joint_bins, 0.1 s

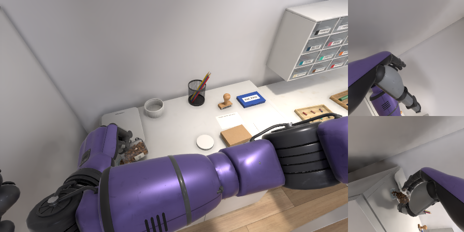R joints 36 10 -51 78 -30 -106 56, 797 -328 53, -8 -60 -80, 83 -48 28, 59, tips 27 38 218, 42 121 219, 11 123 219, -18 75 98, -39 73 89. L joints 7 19 -34 129 42 -26 78, 561 -83 460, -3 -99 14, -100 3 0, 168, tips 26 18 216, 37 -182 218, 7 -183 219, -22 -184 213, -49 -181 180. Torso joints 617. Camera 463 -130 595, 37 -58 -73, -88 -48 -6

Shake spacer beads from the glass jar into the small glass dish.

128 128 128 128 128 128 128 66 128 128 128 128 128 128 128 128 128 128 128 128 128 128 128 128 128 128 128 128 128 128 255 128 128 128 128 128 128 128 128 128 128 128 128 128 128 128 128
